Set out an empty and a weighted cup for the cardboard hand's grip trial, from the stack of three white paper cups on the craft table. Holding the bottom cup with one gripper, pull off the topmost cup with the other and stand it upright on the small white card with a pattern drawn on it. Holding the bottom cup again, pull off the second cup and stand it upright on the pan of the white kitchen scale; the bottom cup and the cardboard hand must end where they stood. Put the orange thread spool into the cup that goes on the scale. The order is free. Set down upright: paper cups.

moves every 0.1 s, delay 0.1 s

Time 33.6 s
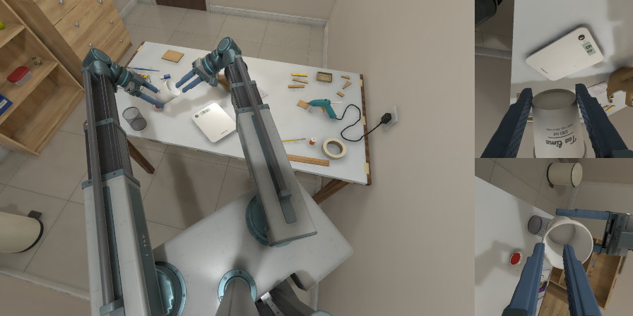C563 R439647402418556489444417492022e496612383 L419663399558581507487500599052e392612370

R499498499500500500540 L499500499500500502500
R500498499500500500540
R500498499500500500527
hold
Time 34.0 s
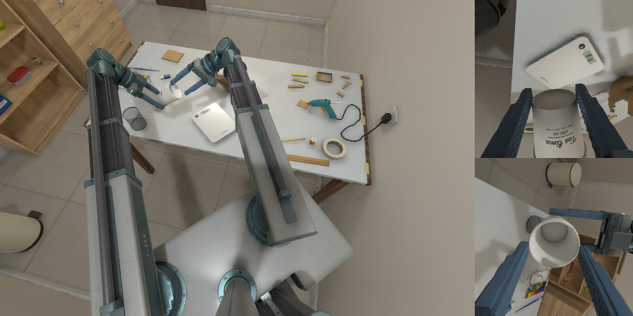C563 R439647402418556489445417492067e496612383 L419664399554584507487500599052e394612370

hold
hold
R502501500500500499460 L501489499501500493500
R502503501501500497460 L501480499502500486500
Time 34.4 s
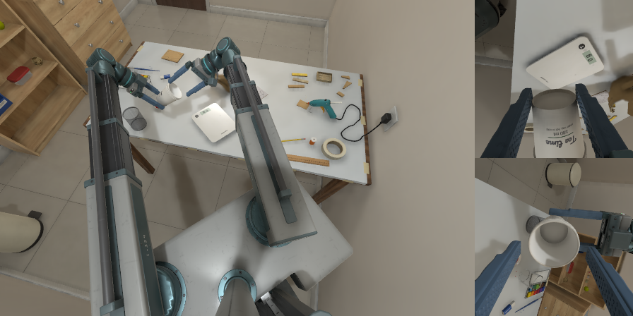C563 R439647402418556489445417492080e496612383 L419664399555583507487500599052e394612370

R499503500501500497460 L499483499502500489500
R495502499 L499491499501500495500
R496500498500500499500 L501496498
R499499499500500499460
